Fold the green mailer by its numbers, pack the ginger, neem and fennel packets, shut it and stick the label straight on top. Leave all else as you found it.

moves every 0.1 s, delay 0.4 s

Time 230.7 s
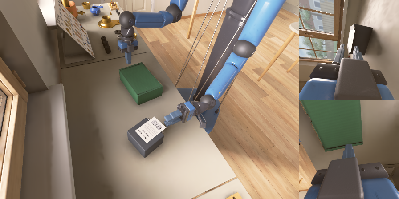C550 R478649443498599489414493449000e540601500 L526657352410507456506600504030e623609431

L499499499
L501499500
hold
L500500500500500500470
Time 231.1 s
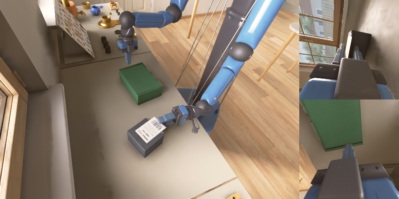C550 R478649443498599489414493449000e540601500 L519658351408505462504600504030e616609422

hold
hold
hold
hold
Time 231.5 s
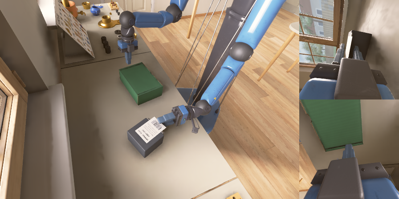C550 R478649443498599489414493449000e540601500 L519658351408505462504600504030e615609422

hold
hold
hold
L501485504502501498500
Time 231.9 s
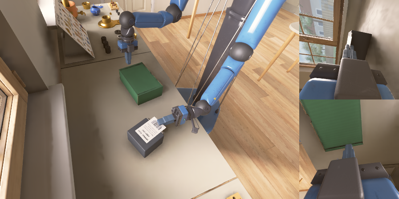C550 R478649443498599489414493449000e540601500 L519658351408505462504600503000e615609422

L500471509503502496500
L496471520504502495500
R500499501 L489476528504501495500
L482478536502502498500
L477478540499503500500
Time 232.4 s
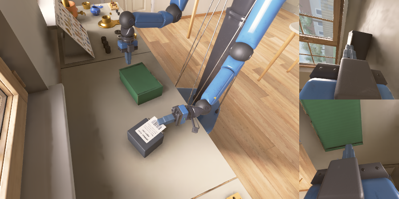C550 R478649443499599489414493449000e540601500 L519656351407506463505600505000e617609424

L477474540498503502500
L480468539498504504500
L484467541498504504500
L486470543499503504500
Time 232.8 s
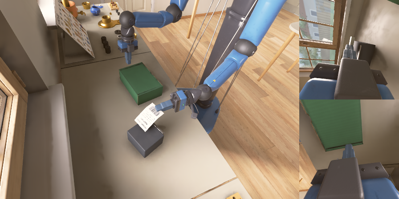C550 R478649443498599489414493449000e540601500 L514644363407514465511599509000e625609433

L488479547500503504500
L490490549501504502500
L493505549502504500500
L496517548502503498500
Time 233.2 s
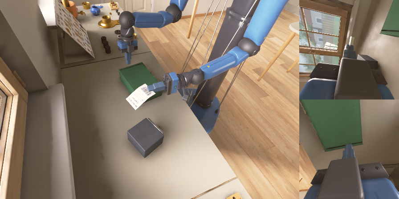C550 R478649443498599489414493449000e540601500 L506632381405509470508600505000e630609435

L500526547501503497500
L503530545501504496500
L506528545501504497500
L508523544500504498500
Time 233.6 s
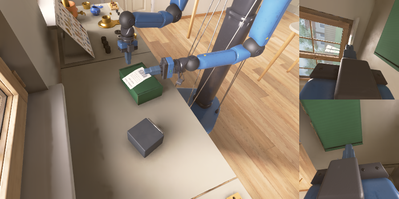C550 R478649443498599489414493449000e540601500 L501628402404507474506600507000e635609433

L506513527
L502504509
L500500501500501500500
hold
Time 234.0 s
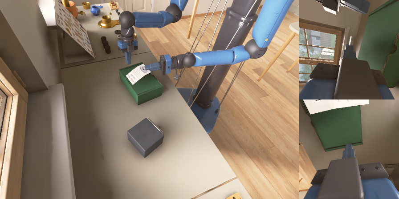C550 R478649443498599489414493449000e540601500 L503640422403512479511599508000e636609430

hold
hold
hold
R506500485 L499508500
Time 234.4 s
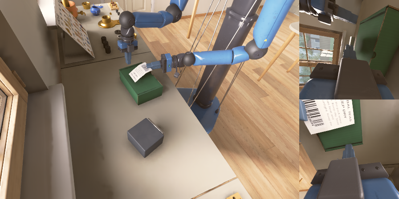C550 R478649443498599489414493449000e540601500 L504643430403513481512599507000e636608429

R512500469 L499515500
R514499463 L500516499
R514500464 L501515500
R513504467 L502513501
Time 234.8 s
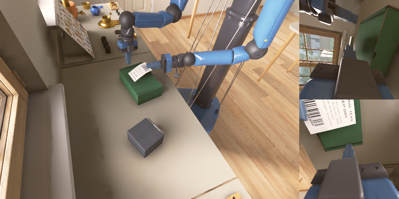C550 R478649443498599489414493449000e540601500 L504643429403513481512599507000e636608429

R512509472 L502511501
R509515481 L501509501
R505519490 L501507501
R502517497
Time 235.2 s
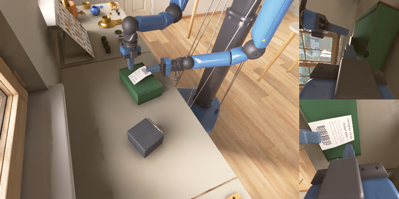C550 R483649429498599489414493449000e539599493 L504650429403513481511599507000e633609429

R501512500
R500506500
hold
R500506500500500499500
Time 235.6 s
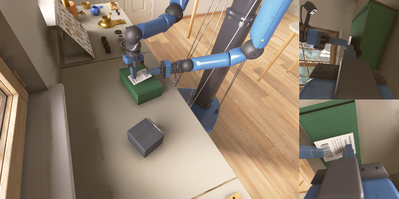C550 R487655419498599489414493449000e539596488 L505654430403513481512599507000e632609429

hold
hold
L500500501500500500514
hold
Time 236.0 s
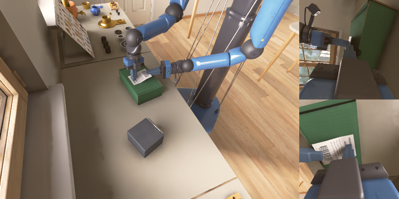C550 R487657419498599489414493449000e539596487 L505654430403513481512599507000e631609429

hold
hold
L501501500
L503499501
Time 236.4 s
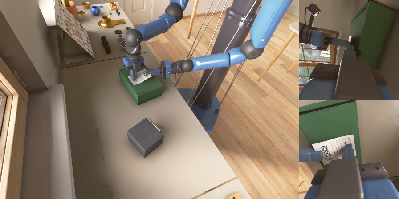C550 R487657419499599489414493449000e539596487 L505654430403513481512599507000e631609429

L506497503
L514498508501500499500
R500505500 L522499509501499497500
R500501500 L525501498502497494500
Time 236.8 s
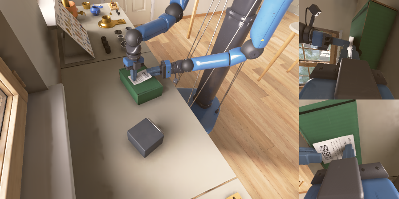C550 R487657419499599489414493449000e539596487 L505654430403512481511599507014e631609429

R501497501 L524502485503496491500
R507491504 L522501482503497490500
R513488508 L520497484503498490500
R518496511 L519491489504500492500
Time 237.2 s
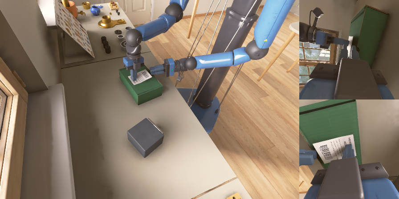C550 R487657419499599489414493449000e538596487 L511653433403515480514599508014e637608427

R518505512 L518486493505502495500
R512511508 L516481496505503498500
R505512502 L514478498505503500500
R501509500 L508485499
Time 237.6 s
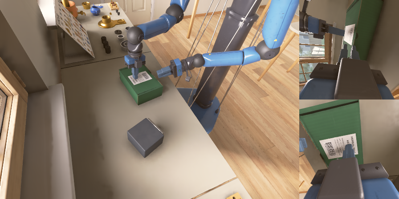C550 R490655421499599489414494449000e541598490 L521653426407530477527595513014e648606426

R500504500
R500500500 L499500500500501500500
R501496501
R506490504
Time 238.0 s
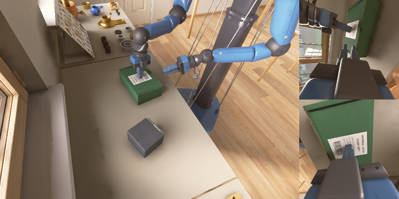C550 R496658424499599489414493449000e545601494 L529645424408535483532593519014e659602428

R513488508 L500500500
R518496511
R518505511
R512512507
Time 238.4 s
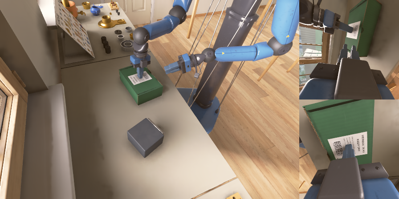C550 R496657424499599489414494449000e545601494 L529644424408535485532593519014e660601429

R504513502
R501509500
hold
hold
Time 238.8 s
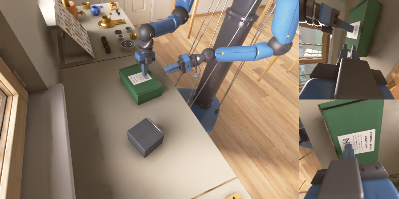C550 R503655428499599489414493449000e550604499 L529644424408535484532593519014e660602429

hold
hold
L499500499
hold
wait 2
